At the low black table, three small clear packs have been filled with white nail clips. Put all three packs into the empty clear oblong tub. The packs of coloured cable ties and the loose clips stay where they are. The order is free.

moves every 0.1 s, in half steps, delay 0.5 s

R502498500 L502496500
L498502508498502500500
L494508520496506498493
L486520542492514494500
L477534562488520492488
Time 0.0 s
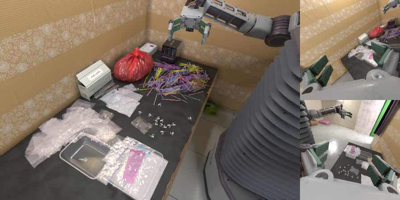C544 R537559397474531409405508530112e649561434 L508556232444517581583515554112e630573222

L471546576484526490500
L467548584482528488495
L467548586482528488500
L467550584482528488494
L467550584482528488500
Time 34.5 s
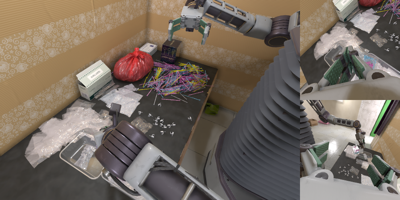C544 R537559397474531409405508530112e649561434 L475607321469573561589500545000e577568230

hold
hold
hold
hold
hold
hold
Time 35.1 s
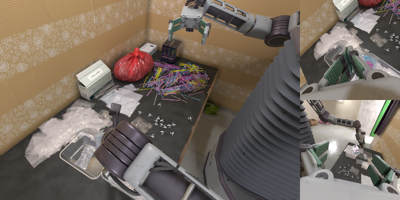C544 R537559397474531409405508530112e649561434 L475607321469573561589500545000e577568230

hold
hold
hold
hold
hold
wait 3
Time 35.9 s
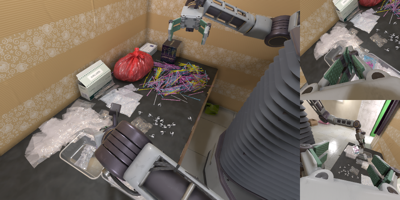C544 R537559397474531409405508530112e649561434 L475607321469573561589500545000e577568230

hold
hold
hold
hold
hold
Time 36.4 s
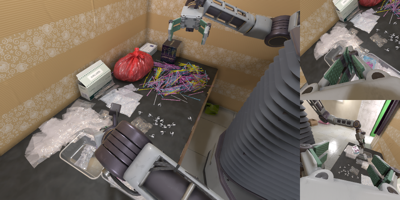C544 R537559397474531409405508530112e649561434 L475607321469573561589500545000e577568230

hold
hold
hold
hold
hold
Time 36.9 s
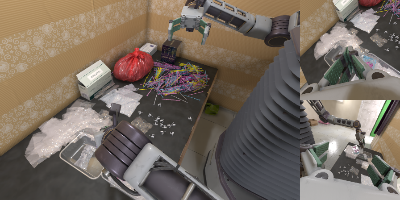C544 R537559397474531409405508530112e649561434 L475607321469573561589500545000e577568230

hold
hold
hold
hold
hold
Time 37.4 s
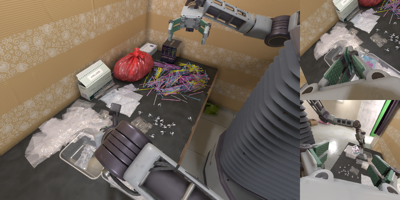C544 R537559397474531409405508530112e649561434 L475607321469573561589500545000e577568230

hold
hold
hold
hold
hold
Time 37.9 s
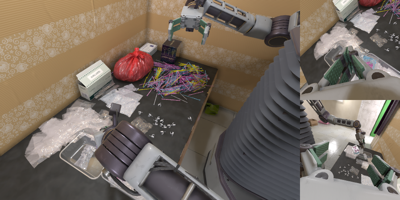C544 R537559397474531409405508530112e649561434 L475607321469573561589500545000e577568230

hold
hold
hold
hold
hold
hold
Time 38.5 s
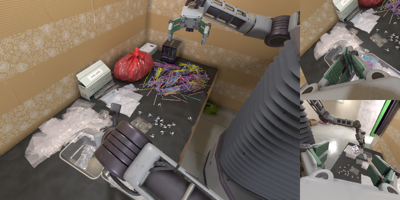C544 R537559397474531409405508530112e649561434 L475607321469573561589500545000e577568230

hold
hold
hold
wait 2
L502496500498500500495
hold
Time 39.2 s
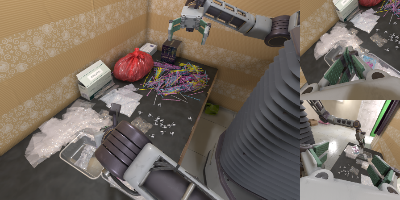C544 R537559397474531409405508530112e649561434 L475607321469573561589500545000e577568230

hold
hold
hold
hold
hold
